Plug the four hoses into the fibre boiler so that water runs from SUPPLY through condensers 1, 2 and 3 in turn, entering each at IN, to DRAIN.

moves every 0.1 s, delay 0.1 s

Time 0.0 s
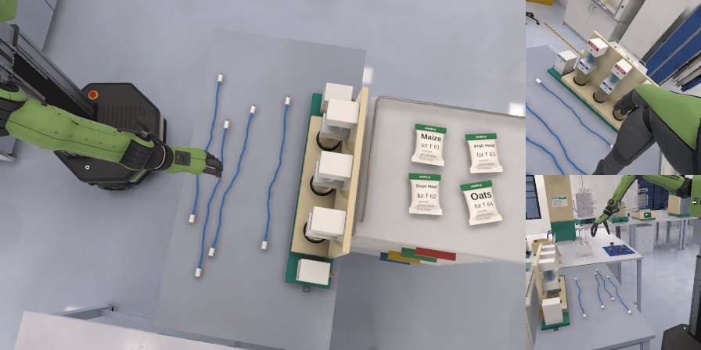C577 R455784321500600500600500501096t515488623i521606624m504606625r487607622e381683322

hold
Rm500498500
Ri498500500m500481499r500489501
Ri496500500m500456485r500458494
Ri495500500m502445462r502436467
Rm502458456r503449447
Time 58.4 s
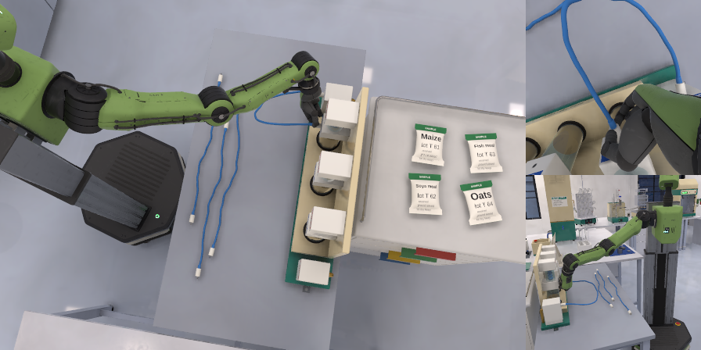C577 R542840366538538416490592537002t521536606i518560608m506545563r490543556e465796367

Rt500498500i500502500
Rt501497500i500503499
Rt501496500i500503499
Rt498492501i499507499m500499505r500498504
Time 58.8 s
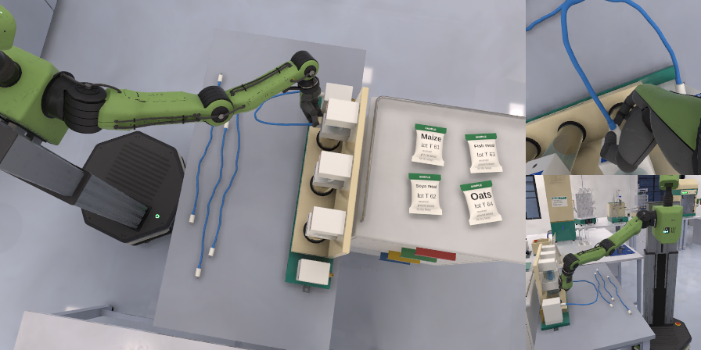C577 R542840366539538416490592537006t521533606i518562609m506545563r490543556e465797367

Rt496494500i499505499m500498507r500497506
Rm500498508r500498508
Rt498500500m500500506
R499499501i500499500m500501504r500500504
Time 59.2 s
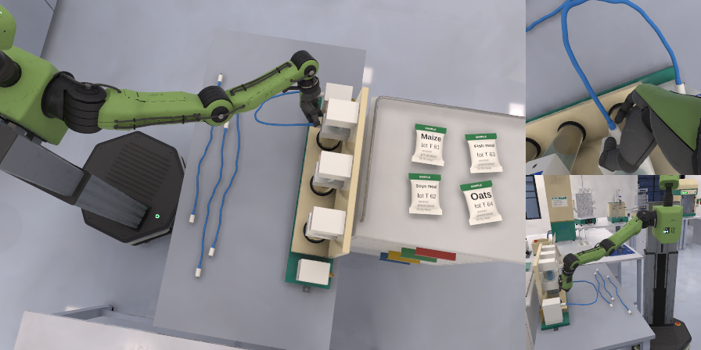C577 R542840366539538416490592537015t518526606i517568607m506543569r490540562e465797367

R496497506m500501503
R492494512
R487491517
R483489519499500498500
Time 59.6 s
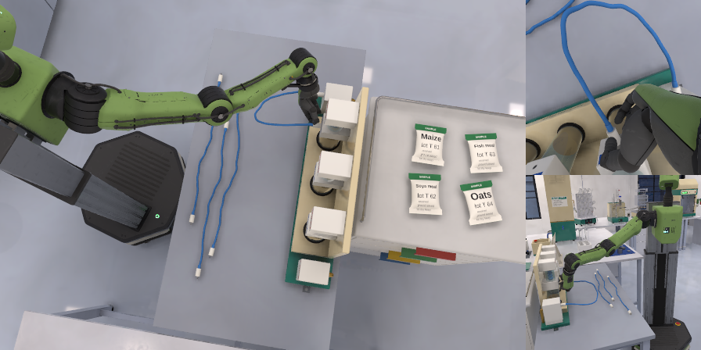C577 R540839368539538416490592537014t518527607i517567607m506543574r490540566e464797367

R481486519500502495500
R480484517502504491500
R485483515504506488500
R490484513506507487500
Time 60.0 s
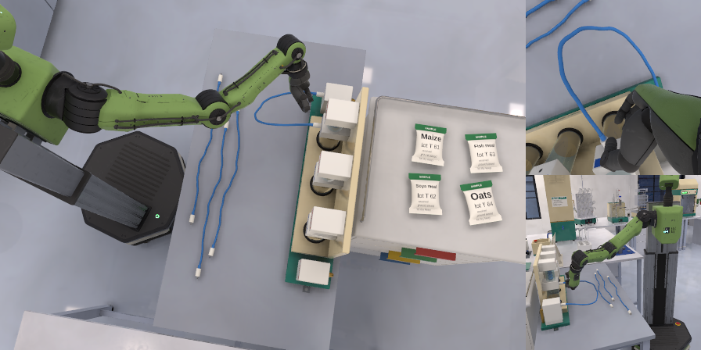C577 R533833377539536415498592538014t518527607i517567607m506543574r490540566e462803366

R494485511507507487500
R494486511508506487500
R492485511508506487500
R491485511509506488500
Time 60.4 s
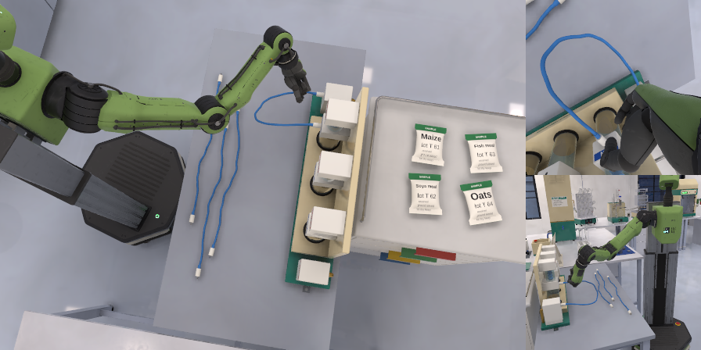C577 R529827382539537415519586547014t518527607i517567607m506543574r490540566e461805363

R490486512509506488500
R490487511509505489500
R493492506506503493500
hold
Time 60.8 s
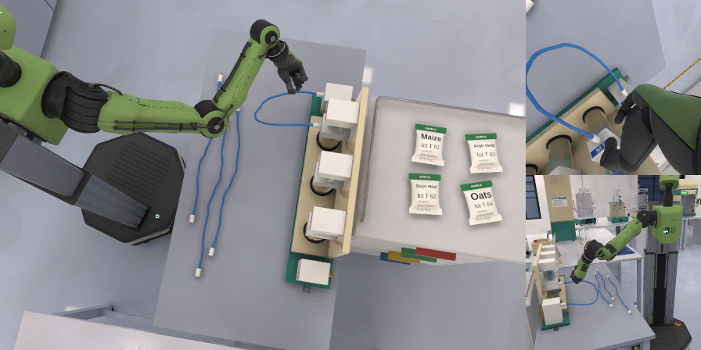C577 R525821387539541418538574555014t518527607i517567607m506543574r490540566e460807361

R500500500
hold
hold
B497500491
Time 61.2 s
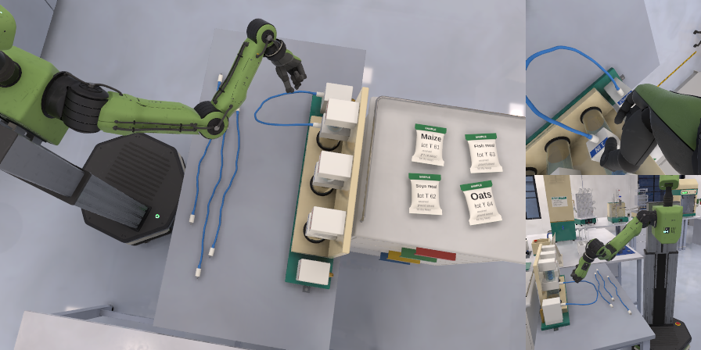C577 R525820388539542418540572556014t518527607i517567607m506543574r490540566e460807360

B491500476
R500499497 B485501459
B481501446
B477501437
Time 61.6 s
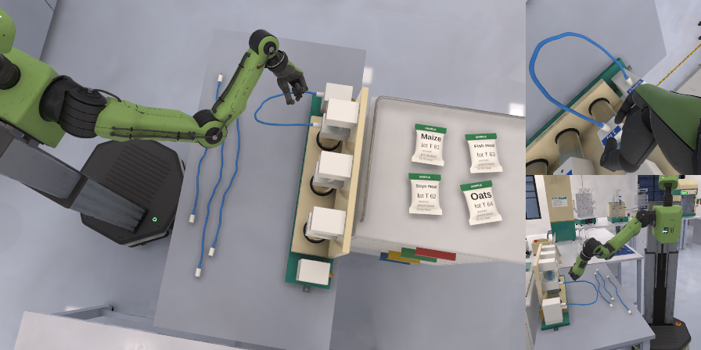C577 R525820373533542415544573553014t518527607i517567607m506543574r490540566e459807350

R499500500500500500500 B475501433
B476502432
B478501437
B481501449
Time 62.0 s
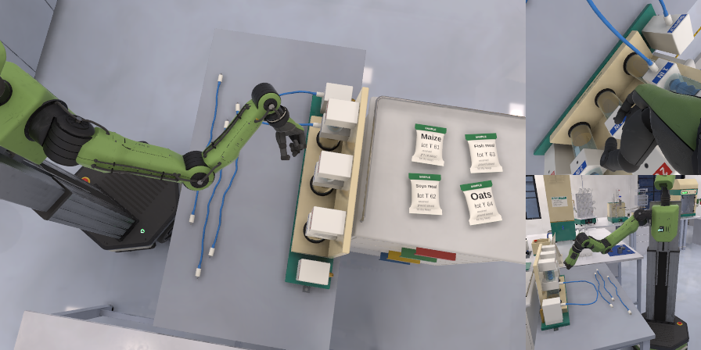C577 R520820328516542411553572544014t518527607i517567607m506543574r490540566e450807318

B486501463
B492500478
R501500503
hold
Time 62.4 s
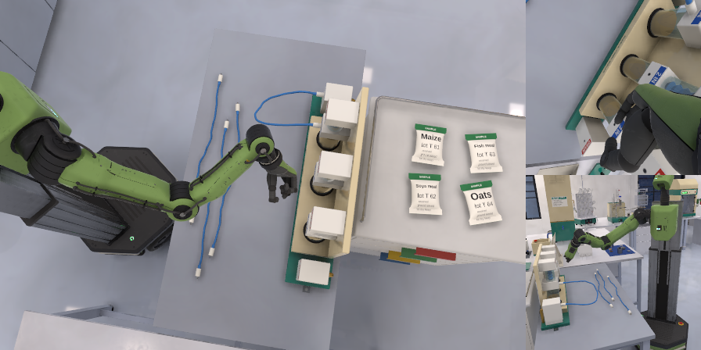C577 R512820301505542409558572537014t518527607i517567607m506543574r490540566e442807300

hold
hold
hold
hold
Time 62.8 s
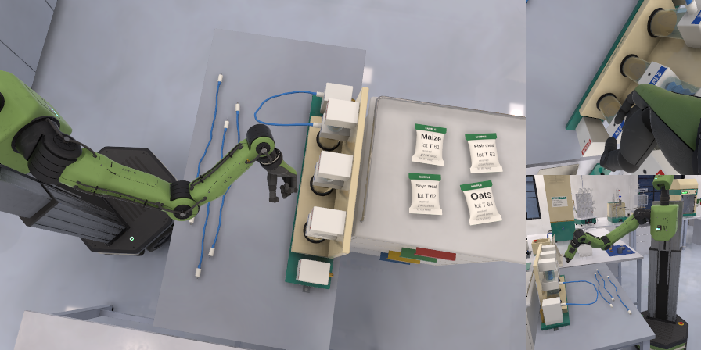C577 R512820302505542409558572537014t518527607i517567607m506543574r490540566e442807301

R500500501
hold
hold
hold
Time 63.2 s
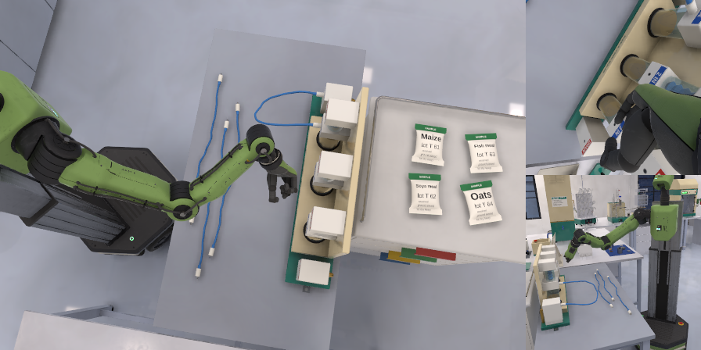C577 R512820302505542409558572537014t518527607i517567607m506543574r490540566e442807301

R492513495500506496500
R484526489500513491500
R479532485500515489500
R478531485501515489500
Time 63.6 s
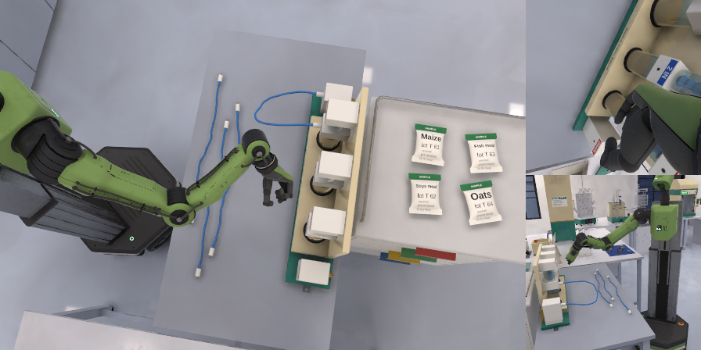C577 R507827299498542409568567530014t518527607i517567607m506543574r490540566e439810297

R477530486501515489500
R477529486501514488500
R475529485501513487500
R474529484502513487500
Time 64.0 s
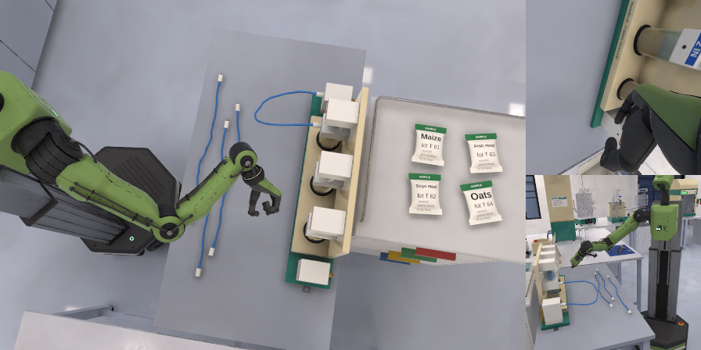C577 R497841293487545411583553514014t518527607i517567607m506543574r490540566e431814286

R473528484502513487500
R472527484503513486500
R470527483503512486500
R468526483504512486500
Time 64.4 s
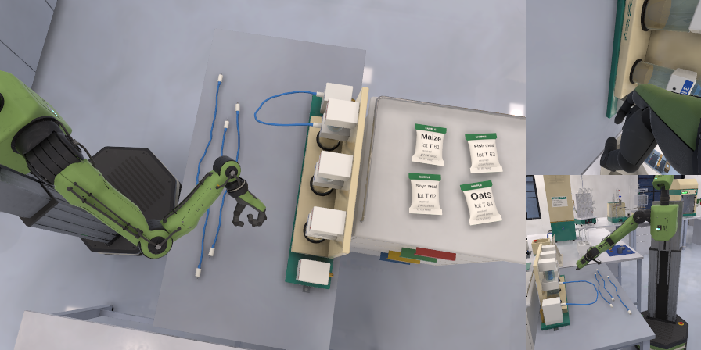C577 R485853286480551416594535499014t518527607i517567607m506543574r490540566e422815275

R467523483504511486500
R467522483505510486500
R467520483505510487500
R466518484506510487500
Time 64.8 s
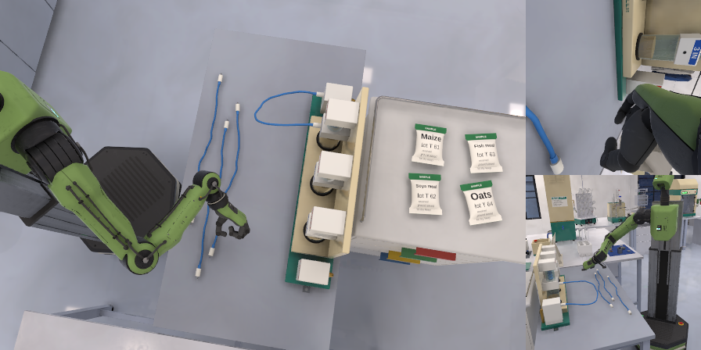C577 R471863278480560423598515486014t518527607i517567607m506543574r490540566e413812264

R465516485506510488500
R467513486506509489500
R480507491504506493500
R493503497
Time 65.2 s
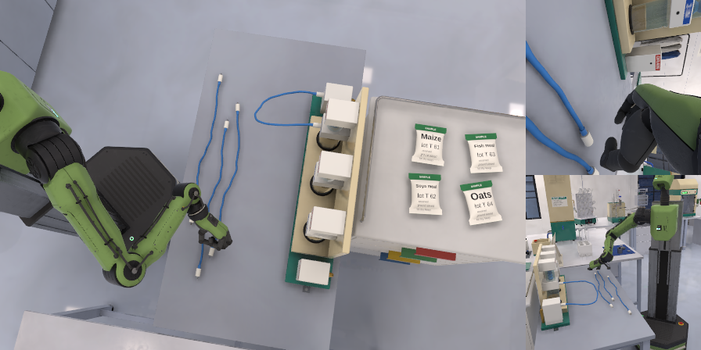C577 R457870272482570431597500474014t518527607i517567607m506543574r490540566e406806254

hold
hold
hold
hold
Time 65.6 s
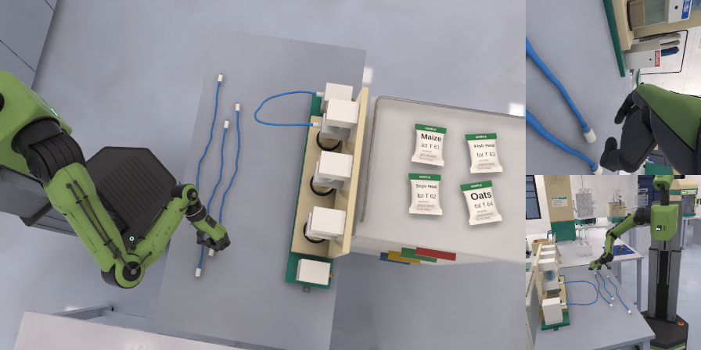C577 R456870272481571432596500473014t518527607i517567607m506543574r490540566e405805254

R499500500
hold
R499500500
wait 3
R500513498504500499500
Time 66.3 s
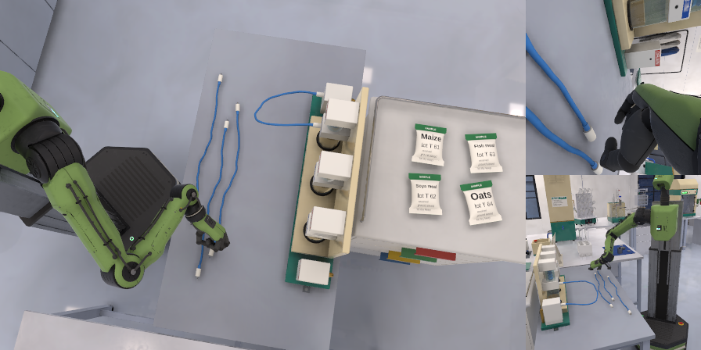C577 R456870272481571432596500473014t518527607i517567607m506543574r490540566e405806254

R500525495508499498500
R499526495509499498500
R498520496508499498500
R498516497506500498500
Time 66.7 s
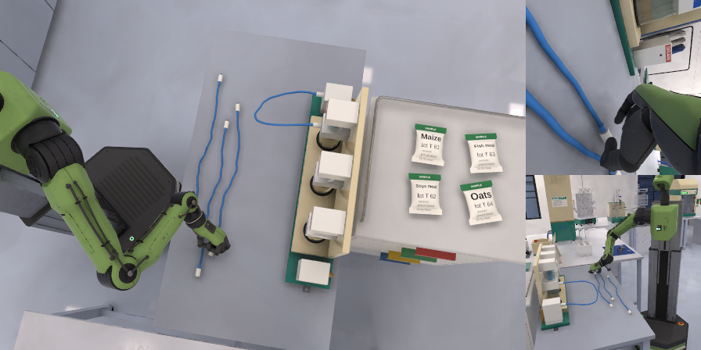C577 R456879270483577439597500474014t518527607i517567607m506543574r490540566e402806253

R499512498505500499500
hold
hold
Rt501499500
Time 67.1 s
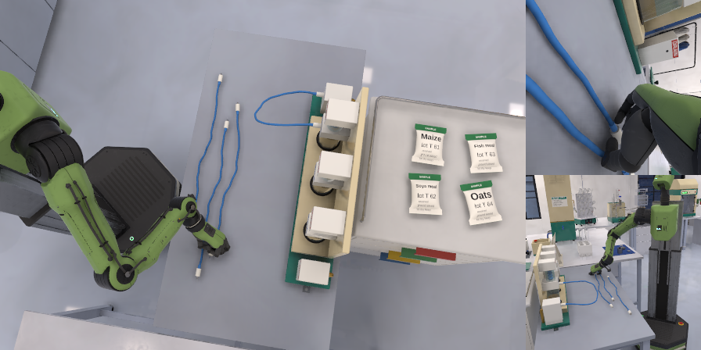C577 R455883270485581443597500474013t516527606i517567607m506543574r490540566e401806252

Rt501503500i500496500
Rt501504500
hold
Rt502504500i501496501
Ri501496501
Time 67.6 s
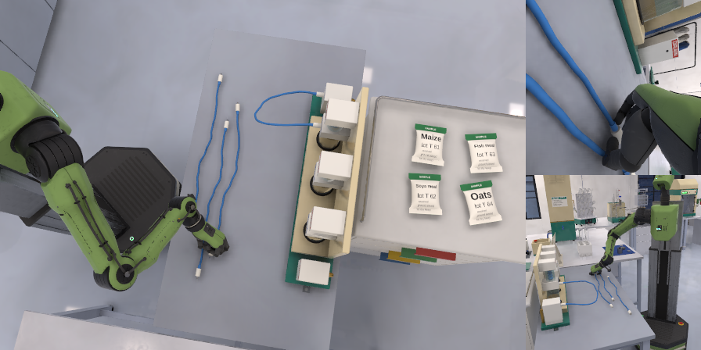C577 R455883270485581443597500474011t516528607i518565607m506543574r490540566e401806252

Rt502500500i501495501
Rt501498499i500495500
Ri500495500
R500501498500500500500t501499500i500495500
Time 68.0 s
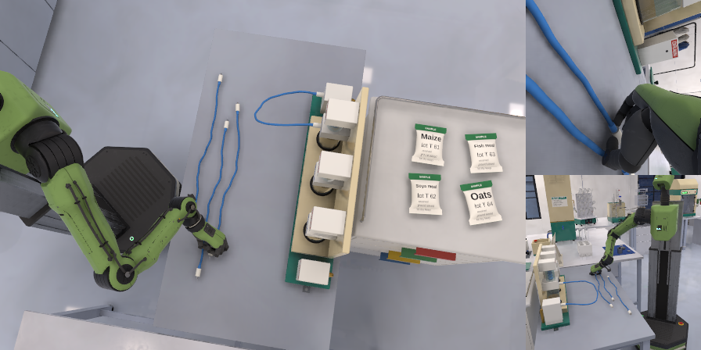C577 R455883270485581443597500474009t516528606i518560608m506543574r490540566e401806252

hold
Ri500495501
hold
Ri500495500
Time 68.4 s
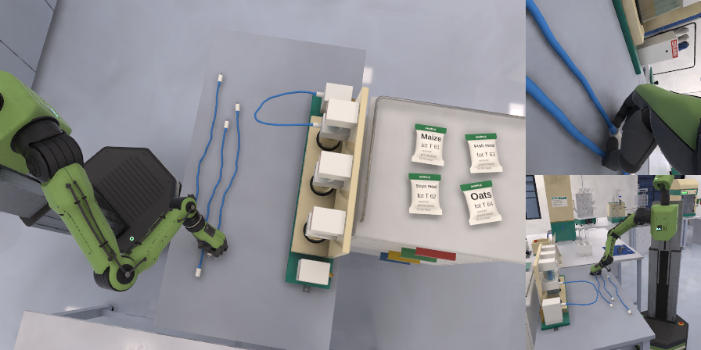C577 R456883270485581443597500474008t516528606i518557608m507543574r490540566e401805252

Rt502507498i501494497m500500499r500500499
Rt502514494i502488493m500500497r500500497
Rt503520490i504484489
Rt503519490i503483489m500500497r500500497
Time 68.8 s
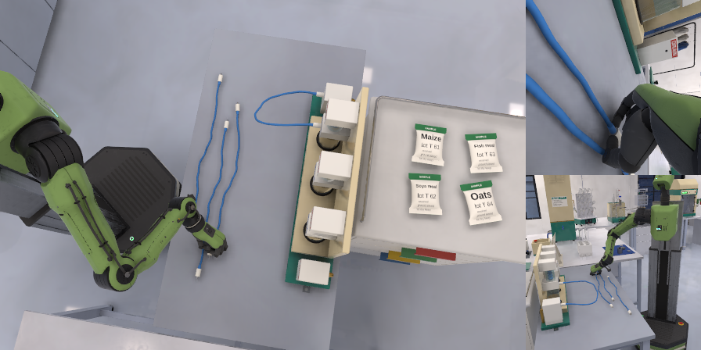C577 R455883270485581443597500474004t517531606i522556607m507543572r490540564e401805252

Rm500500497r500500497
Rt503518489i503481488m500500497
Rm500500497r500500497
hold
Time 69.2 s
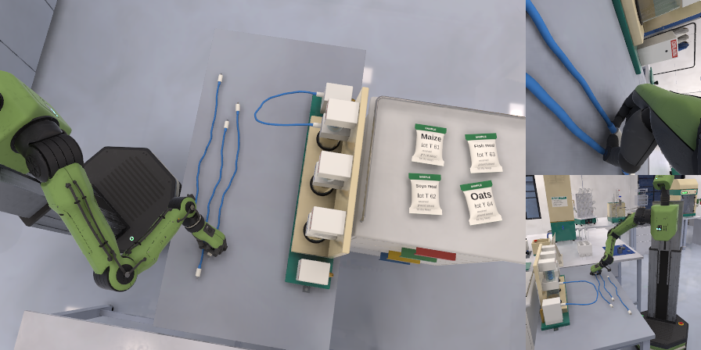C577 R455883270485581444597500474003t517532607i519557608m507544569r490540561e401805251

Rt503518489m500500497r500501497
R501501499t503521487i504478486m500500497
R504496498499499499500t503523486i505477484m500500497r500501498
R508490497499498497500t503523485i505476483m500501498r500501499
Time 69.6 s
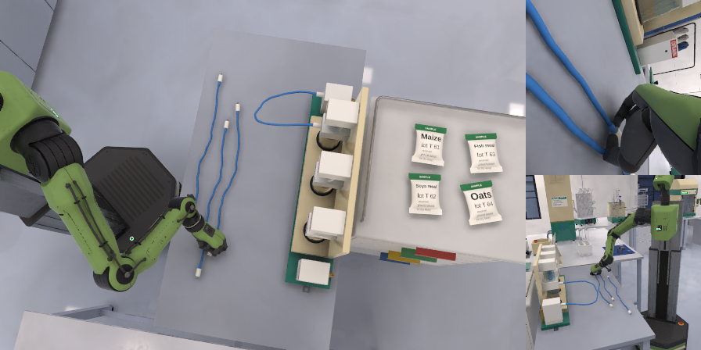C577 R455883270485581444597500475003t517532607i519557609m507544565r490541557e401805251

R511484497498498496500t503522486i505477484m500501498r500501499
R511481499497497496500t503518489i504481487m500501498r500501499
R512478501496496496500t502513492i503485490m500501498r500501498
R514477503496494496500t502511493i503486492
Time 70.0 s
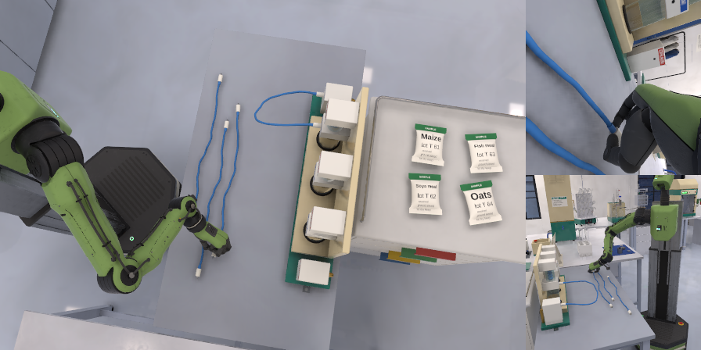C577 R460876269493580440598493479003t517532607i518557609m507545563r490542556e405799250

R516476505495493497500r500501499
R518475507493492499500r500501500
R520473509490491501500
R522471510488490502500
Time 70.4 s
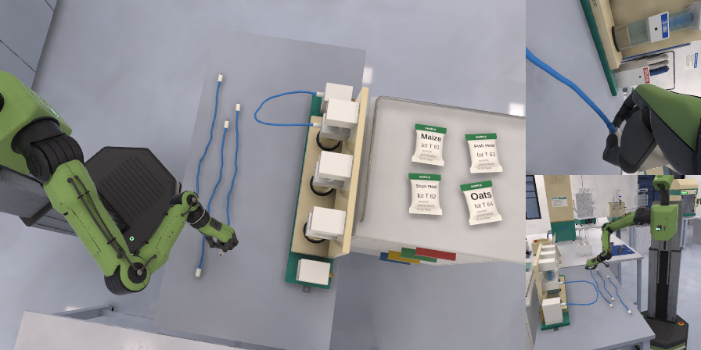C577 R468866271502574433599489491004t517532607i518557609m507545562r490544555e413791250

R523471510487490503500
R521473508487491504500
R513483505492495503500t501512493i503485491m500500501r500500501
Ri503486491
